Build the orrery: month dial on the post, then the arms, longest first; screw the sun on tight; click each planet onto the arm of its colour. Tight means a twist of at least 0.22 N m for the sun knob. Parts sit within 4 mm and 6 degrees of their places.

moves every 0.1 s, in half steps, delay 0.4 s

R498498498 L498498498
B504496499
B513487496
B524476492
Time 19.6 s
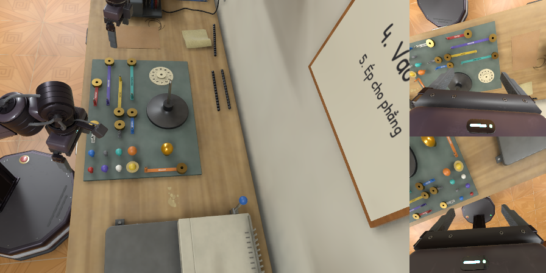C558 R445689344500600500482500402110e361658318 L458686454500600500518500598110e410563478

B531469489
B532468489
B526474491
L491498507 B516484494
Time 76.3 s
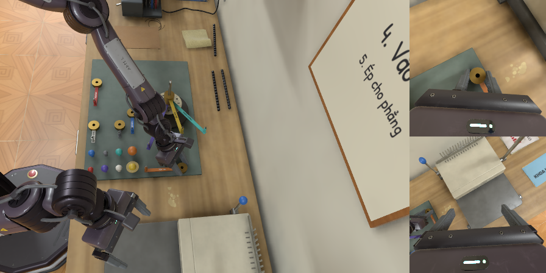C558 R490679286545588484468500405110e382665279 L520742359545587478456500410037e446630411

L492400515500508500500
L490396528500512500500
L486402539500518500500
L480418556500526502500
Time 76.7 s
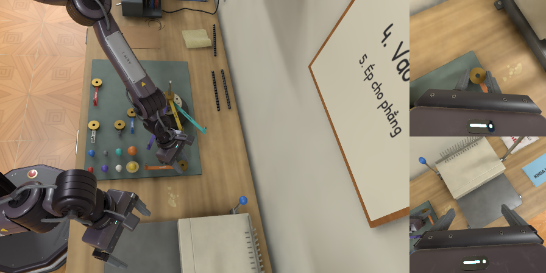C558 R490679286545588484468500405110e382665279 L521736359545587478456500410037e448625415

L477440572500534502500
L474454581498538500500
L474462581498538500500
L474466583500538500500
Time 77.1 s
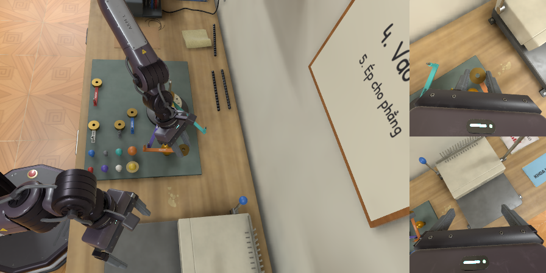C558 R490679287545588484468500405110e382665279 L519714365543586474448501415037e448610431

L474466581500538500500
L474466579500538500500
L474468581502538500500
L476468581500538500500
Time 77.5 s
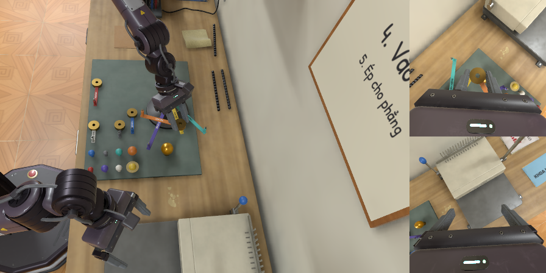C558 R490679287545588484468500405110e382665279 L514703382534586463427500432037e439601447

L476470579500536502500
L478478568500532502500e497496505
L482486553500526500500e500504500
L485496537502518500500e506504497
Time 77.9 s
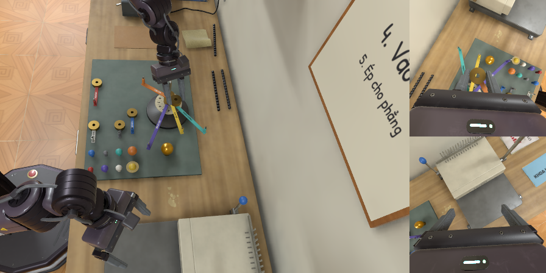C558 R490679287545588484468500405110e382665279 L509696400523586455410501456037e431597457

L491500522502510500500
L495500509500506500500
hold
hold
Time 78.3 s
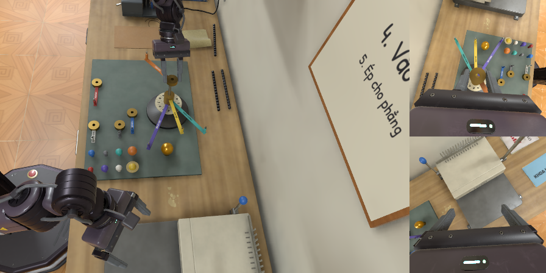C558 R490679287545588484468500405110e382665279 L504692415511586451402500478037e428595460

hold
hold
L496498499
hold
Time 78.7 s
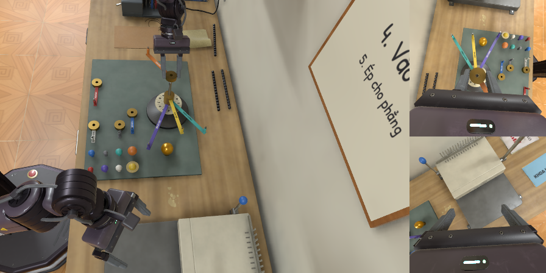C558 R490679287545588484468500405110e382665279 L504692419508586450401500484037e428595459

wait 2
L496508499
L496518499
L498522498
L498522498
L496528499
L498536498
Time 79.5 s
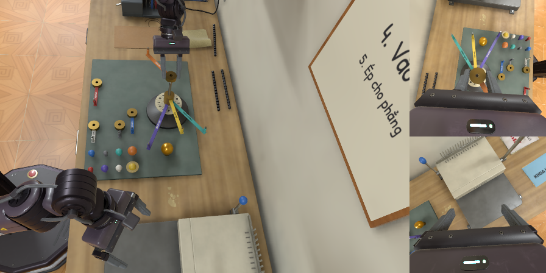C558 R490679287545588484468500405110e382665279 L503693419508587451401500484037e428596459

L496550499
L496556499
L496548499
L496534499
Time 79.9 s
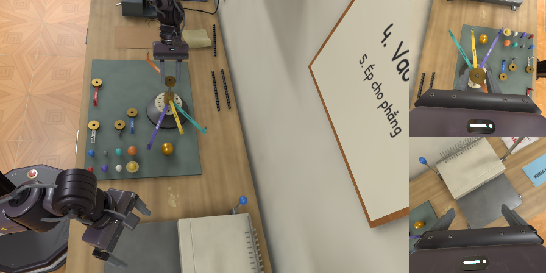C558 R490679287545588484468500405110e382665279 L504699419508586450401500484037e430598458

L496520499
L496512499502500500515
L496506499
hold
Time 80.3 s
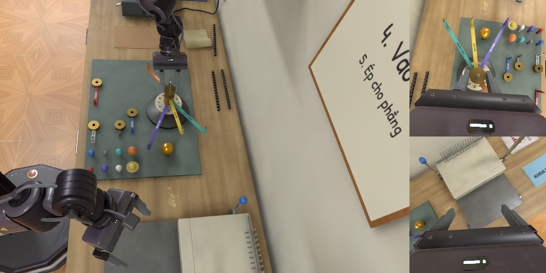C558 R490679287545588484468500405110e382665279 L504711419508586450401500484037e433604454

hold
hold
hold
hold
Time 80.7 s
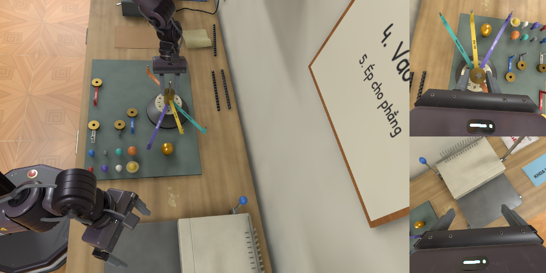C558 R490679287545588484468500405110e382665279 L503715419508587451401500484043e434606453

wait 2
L498470500
L495444507
L483442531
L464454554500498500500
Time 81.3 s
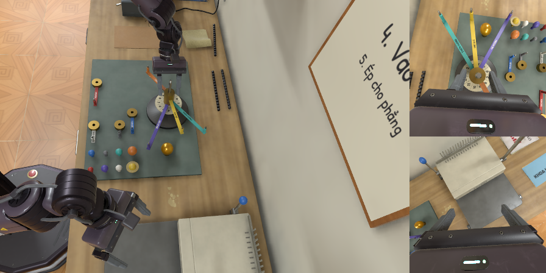C558 R490679287545588484468500405110e382665279 L503715419508587451401500484052e434606453

L435474551498496500500
L410494534498494500500
L401502526500494500500
L398502522500494500500
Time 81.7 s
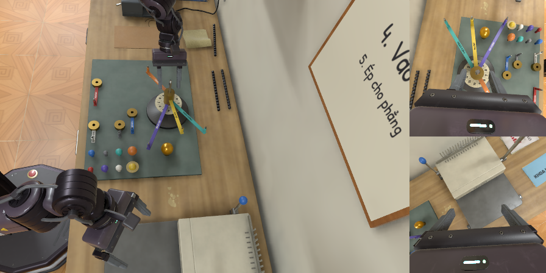C558 R490679286545588484468500405110e382665279 L502706422508587451401500484052e430601457

L400510520500494500500
L402522519500496502500
L406534519500496502500
L408542520500494500500
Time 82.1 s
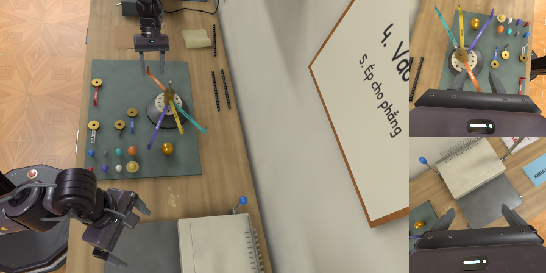C558 R490679287545588484468500405110e382665279 L485704431511587451402500479052e413599469

L408546520500494500500e461490510
L410546520500494500500e477484506
L412546518500494500500e486484504
Re504500499 L418544519e500490500
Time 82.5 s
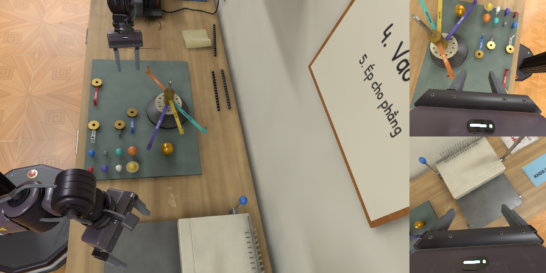C558 R490679287545588484468500405110e382665279 L464709436512587452403500476052e396599475

L433546514500496500500e514498498
L453544509e526508498
L473534506
L486524502
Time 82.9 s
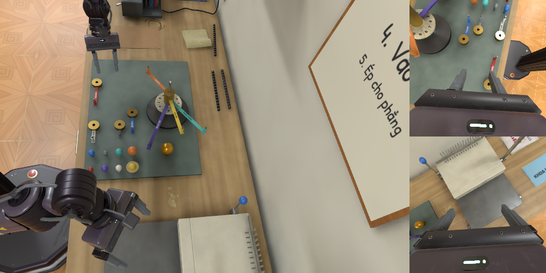C558 R490679287545588484468500405110e382664279 L444720441515587452404500471052e389596476

L494512499
hold
hold
L498516498
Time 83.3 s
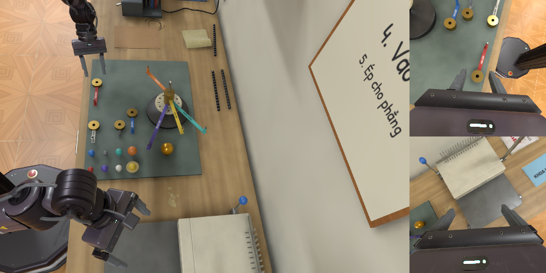C558 R490679287545588484468500405110e382664279 L433729444515587452405500469052e393597476

L498536500
L498542500
L498536500e526534488
L498526498
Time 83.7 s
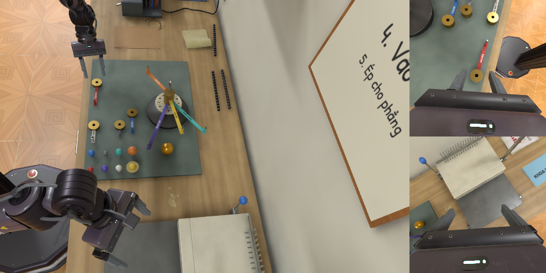C558 R490679287545588484468500405110e382664279 L433731444515587453405500469052e394598475

L496518499
hold
hold
L498498498
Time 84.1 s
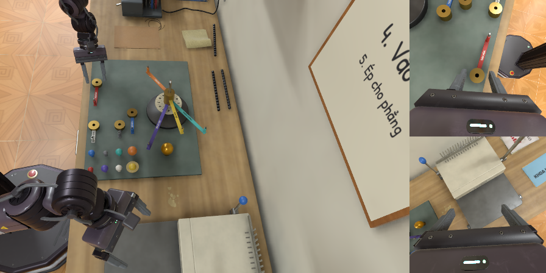C558 R490679287545588484468500405110e382665279 L433739444515587452405500469052e401604473

L498498498500500500472
hold
hold
hold
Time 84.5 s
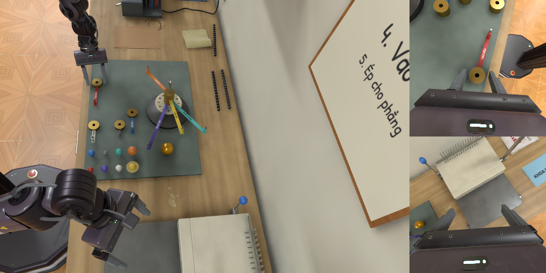C558 R490679287545588484468500405110e382665279 L433742444515587453405500469052e403606473

hold
hold
hold
hold
hold
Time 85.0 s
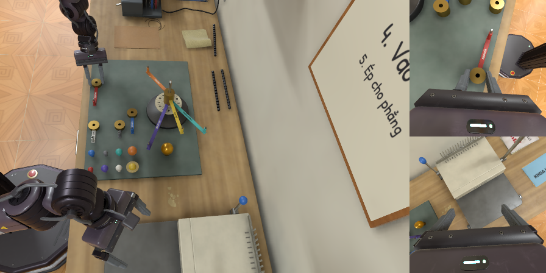C558 R490679287545588484468500405110e382665279 L433742444515587452405500469036e403606473

hold
L500498500
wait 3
L502474498
L509448495
L530432487500502500500
L553430478500504500500
L571434473500506500500
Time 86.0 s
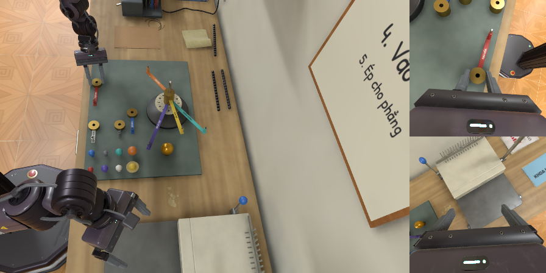C558 R490679287545588484468500405110e382665279 L433741444515587453405500469036e403606473

L579442472500506500500
L580446469500506500500
L578448470500506500500
L578446470500506500500
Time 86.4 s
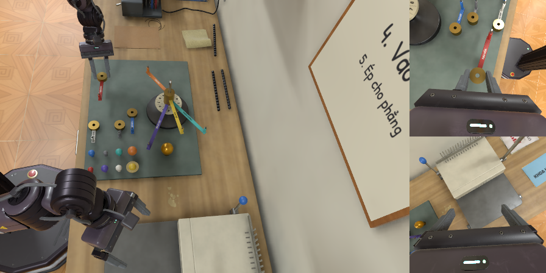C558 R490679287545588484468500405110e382665279 L442727441515587453404500471036e396598475

L578444470500506500500
L578446470500506500500
L580446469500506500500
L580446469500506500500
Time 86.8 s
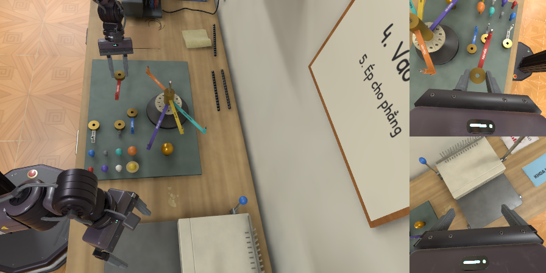C558 R490679287545588484468500405110e382665279 L460715434512587452403500475036e398599475

L578446470500506498500
L576448470500506498500
L574452470500506500500e571504463
L565464474500506500500
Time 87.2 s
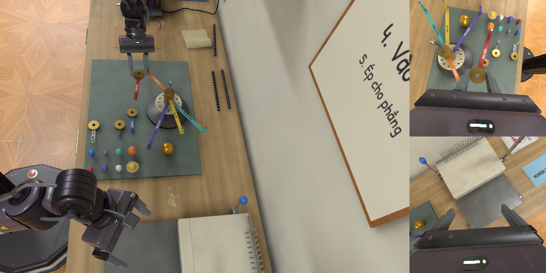C558 R490679287545588484468500405110e382665279 L478704428510587451402500480036e406601472

L555476479
L536488484500504500500
L521496489
L509498495
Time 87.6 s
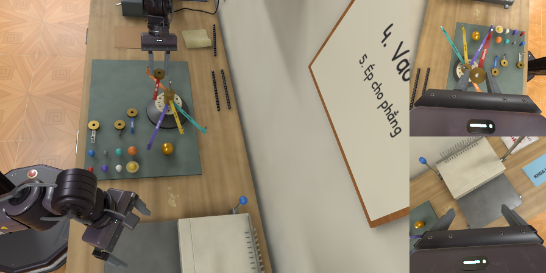C558 R490679287545588484468500405110e382665279 L496693422507587451401500485036e419603466

hold
hold
L496498499
hold
